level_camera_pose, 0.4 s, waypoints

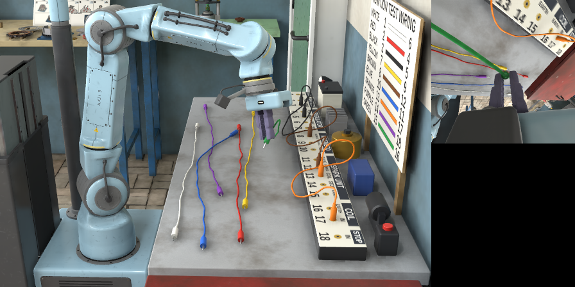R 103 459 1173, 14 95 -29, 62 -31 -72, 10. Base. Camera 597, 0 38 93, 100 1 0
R526615543514595471562469428010 B500500500

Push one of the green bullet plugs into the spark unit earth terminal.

R532611531537592487532474409000
